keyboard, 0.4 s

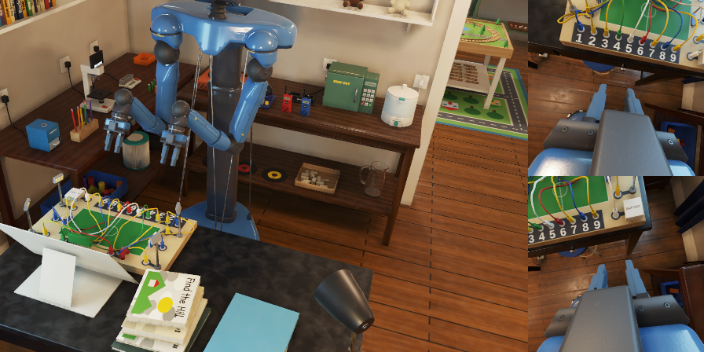R -555 1129 1856, -16 84 -52, -96 0 29, 35. L -309 1130 1784, -18 83 -53, -96 -2 29, 35. Base. Camera 1306, 4 55 84, 100 -8 0

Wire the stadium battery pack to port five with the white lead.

B -8 0 0.1
